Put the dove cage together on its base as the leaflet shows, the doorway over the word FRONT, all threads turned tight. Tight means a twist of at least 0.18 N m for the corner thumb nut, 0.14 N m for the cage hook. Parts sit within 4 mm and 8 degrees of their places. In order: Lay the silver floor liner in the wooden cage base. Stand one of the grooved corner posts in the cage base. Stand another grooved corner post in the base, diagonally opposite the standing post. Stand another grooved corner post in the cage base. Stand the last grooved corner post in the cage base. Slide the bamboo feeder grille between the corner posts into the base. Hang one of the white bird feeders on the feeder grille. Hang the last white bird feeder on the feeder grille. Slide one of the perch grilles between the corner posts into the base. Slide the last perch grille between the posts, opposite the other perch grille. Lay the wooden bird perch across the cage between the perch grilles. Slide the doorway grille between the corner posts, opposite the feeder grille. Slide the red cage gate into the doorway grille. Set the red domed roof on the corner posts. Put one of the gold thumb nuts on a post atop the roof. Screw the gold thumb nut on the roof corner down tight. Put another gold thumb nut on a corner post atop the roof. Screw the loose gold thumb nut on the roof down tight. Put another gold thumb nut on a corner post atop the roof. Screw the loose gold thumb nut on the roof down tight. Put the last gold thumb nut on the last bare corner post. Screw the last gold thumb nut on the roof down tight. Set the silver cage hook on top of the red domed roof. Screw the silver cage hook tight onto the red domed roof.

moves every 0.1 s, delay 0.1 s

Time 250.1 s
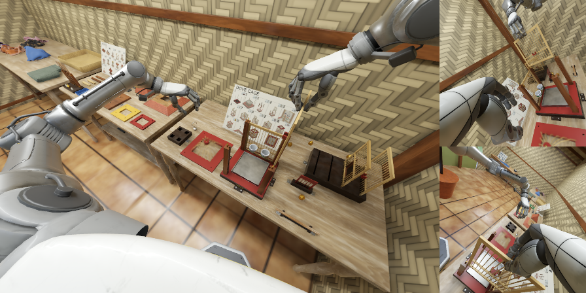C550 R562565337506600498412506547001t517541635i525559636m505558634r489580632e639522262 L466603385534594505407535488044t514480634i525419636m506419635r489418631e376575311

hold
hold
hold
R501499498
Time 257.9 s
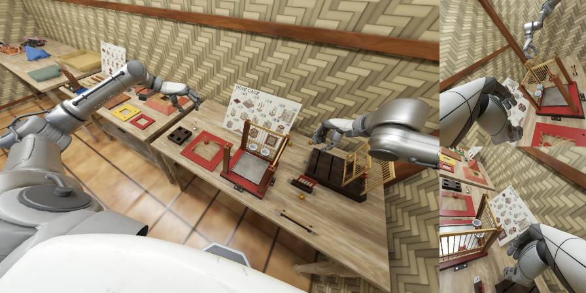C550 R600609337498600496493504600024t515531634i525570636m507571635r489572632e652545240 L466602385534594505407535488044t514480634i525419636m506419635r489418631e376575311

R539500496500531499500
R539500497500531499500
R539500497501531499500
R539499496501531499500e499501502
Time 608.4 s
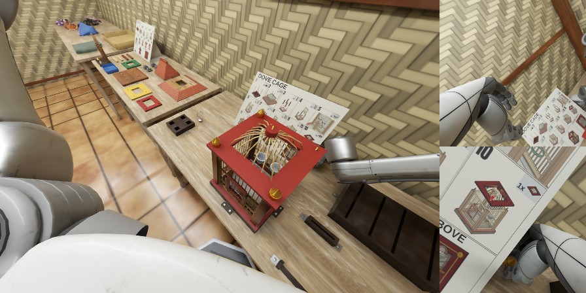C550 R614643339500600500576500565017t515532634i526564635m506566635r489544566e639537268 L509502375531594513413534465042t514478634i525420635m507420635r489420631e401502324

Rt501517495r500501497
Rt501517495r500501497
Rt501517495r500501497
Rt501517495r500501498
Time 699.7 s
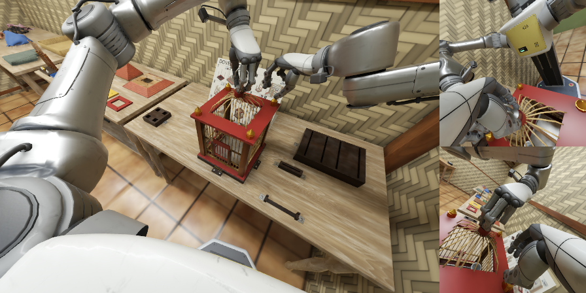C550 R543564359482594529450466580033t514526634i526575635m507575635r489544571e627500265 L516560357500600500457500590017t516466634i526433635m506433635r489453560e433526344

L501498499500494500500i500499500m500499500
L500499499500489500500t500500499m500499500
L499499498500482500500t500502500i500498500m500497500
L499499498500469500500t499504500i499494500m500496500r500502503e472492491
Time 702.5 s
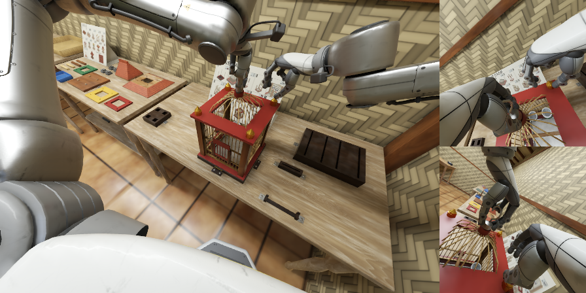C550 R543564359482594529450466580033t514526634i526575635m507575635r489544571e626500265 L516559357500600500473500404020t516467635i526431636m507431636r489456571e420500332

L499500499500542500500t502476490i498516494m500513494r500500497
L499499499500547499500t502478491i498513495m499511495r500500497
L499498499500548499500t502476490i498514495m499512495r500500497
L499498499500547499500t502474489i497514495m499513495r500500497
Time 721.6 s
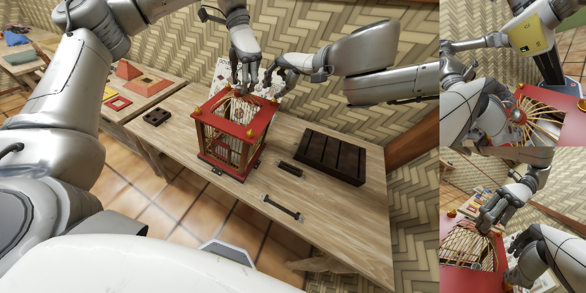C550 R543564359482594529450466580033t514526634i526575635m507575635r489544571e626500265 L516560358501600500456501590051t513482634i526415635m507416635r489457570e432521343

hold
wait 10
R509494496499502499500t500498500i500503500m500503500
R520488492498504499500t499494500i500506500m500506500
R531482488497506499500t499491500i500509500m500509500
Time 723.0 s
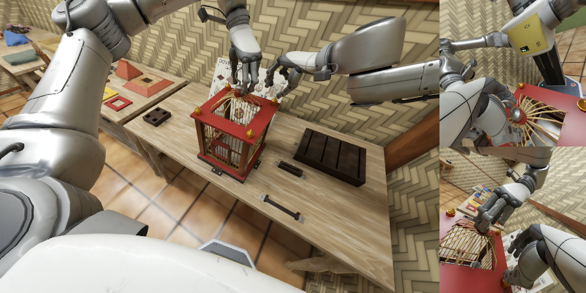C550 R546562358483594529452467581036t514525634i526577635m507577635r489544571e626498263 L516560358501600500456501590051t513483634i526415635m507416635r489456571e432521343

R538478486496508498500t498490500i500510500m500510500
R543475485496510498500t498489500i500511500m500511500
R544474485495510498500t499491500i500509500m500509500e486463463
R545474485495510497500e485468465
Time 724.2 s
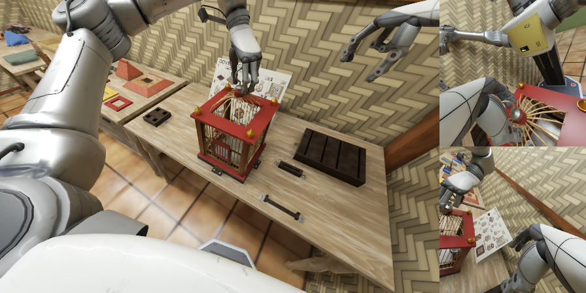C550 R589540344495598518478481596069t512508634i526593635m507594635r489544571e630482228 L516560358501600500456501590051t513483634i526415635m507416635r489456571e432521343

hold
hold
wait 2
Re492491503
Re484482502
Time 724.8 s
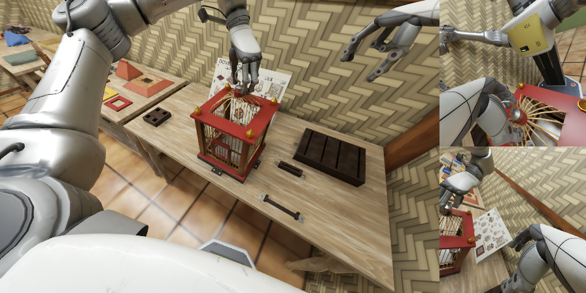C550 R589540344495598518478481596069t512508634i526593635m507594635r489544571e629483228 L516560358501600500456501590051t513483634i526415635m507416635r489456571e432521343

R498499499e479478502
Re477478503
Re478480504
hold
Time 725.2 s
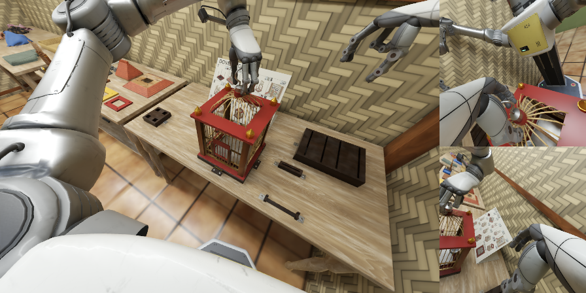C550 R589540344495598518478481596069t512508634i526593635m507594635r489544571e622474228 L516560358501600500456501590051t513483634i526415635m507416635r489456571e432522343

hold
hold
R500499498 L500489499t500502500i500498500m500498500
L499477499t499506500i500495500m500494500
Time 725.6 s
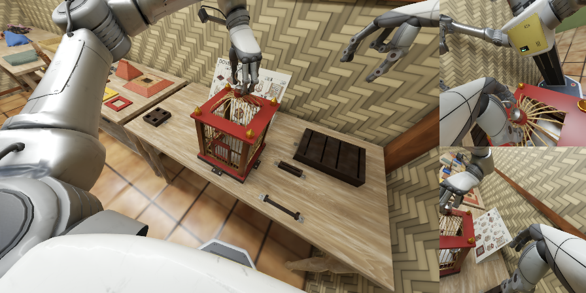C550 R589540344495598518478481596069t512508634i526593635m507594635r489544571e619471228 L516560358501600500456501590051t513483634i526415635m507416635r489456571e432522343

L499465498t499509500i500492500m500491500
L499457498i500493500e511480495
R499499499 L496456500500498500500e509478494
L490460502500495500500e502482494
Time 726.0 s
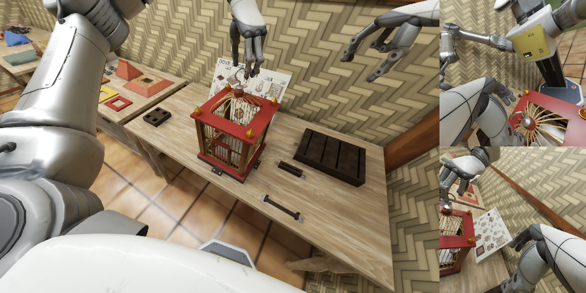C550 R589540344495598518478481596069t512508634i526593635m507594635r489544571e619471228 L516544358501600500456501590068t512491634i526407636m507407635r489456571e435515342

L476474506499489499500e481491493
L462487510498484497500e463499492
L453497514498480497500e452504489
L450500515498478497500e450506486
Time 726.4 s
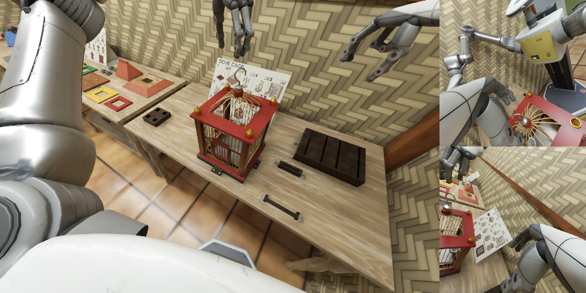C550 R589540344495598518478481596069t512508634i526593635m507594635r489544571e619471228 L504534362504600499439504579069t512492634i526406636m507406635r489456571e425510338

L450501514498477497500e450505482
L451501514498477497500e453506479
L452501514498477497500e458504478
L452501514498478497500
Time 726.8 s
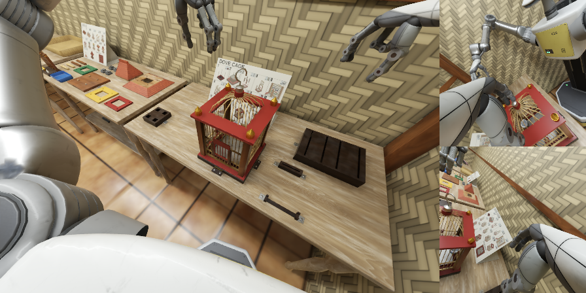C550 R589540344495598518478481596069t512508634i526593635m507594635r489544571e619471228 L483535369509600498416509554069t512492634i526406636m507406635r489456571e403512330

L451501514498478497500
L451501514498477497500
L454501513498479498500
L459501511498481498500e478501478
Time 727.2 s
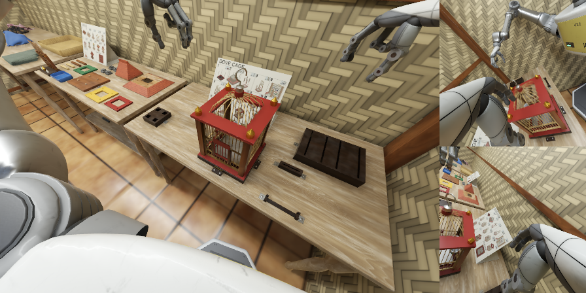C550 R589540345495598518478481596069t512508634i526593635m507594635r489544571e619472228 L462536375515599498403515522069t512492634i526406636m507406635r489456571e386515318

L469500508499485498500
L479499505500490499500
L490499502500495500500
hold
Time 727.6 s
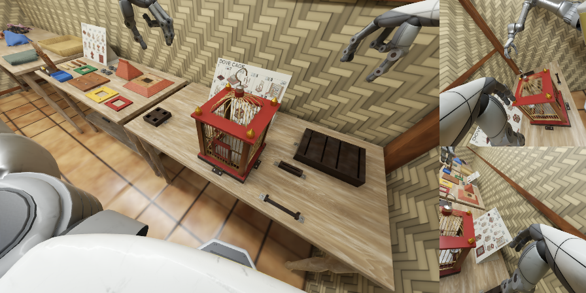C550 R589540345495598518478481596069t512508634i526593635m507594635r489544571e619472228 L450536379518598499402518502069t512492634i526406636m507406635r489456571e378515310

L501499499
hold
hold
hold
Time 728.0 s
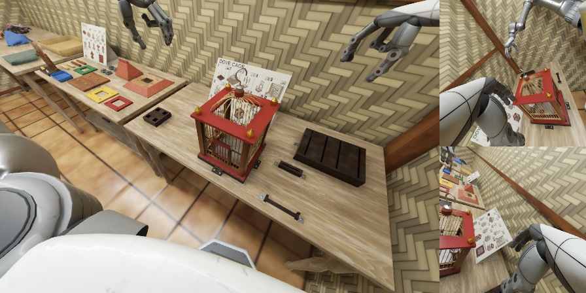C550 R589540345495598518478481596069t512508634i526593635m507594635r489544571e619471228 L449536379517598499402517502069t512492634i526406636m507406635r489456571e378515310

hold
hold
hold
hold
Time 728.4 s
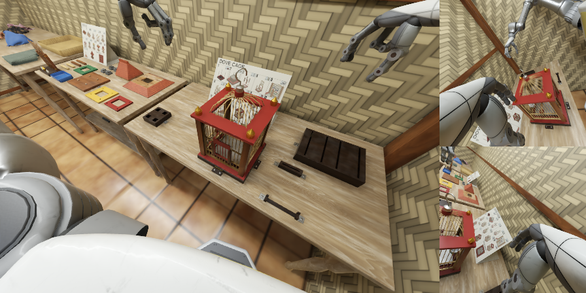C550 R589540345495598518478481596069t512508634i526593635m507594635r489544571e619471228 L449536379517598500402517502069t512492634i526406636m507406635r489456571e378515310

hold
hold
hold
hold
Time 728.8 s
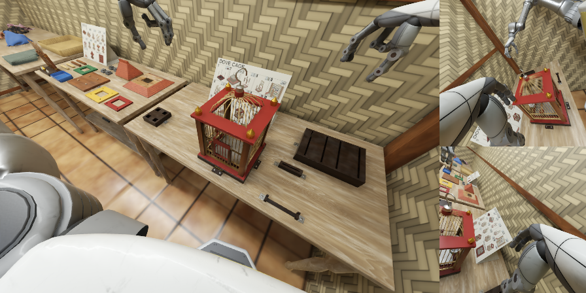C550 R589540345495598518478481596069t512508634i526593635m507594635r489544571e619471228 L449536379517598500402517502069t512492634i526406636m507406635r489456571e378515310

done
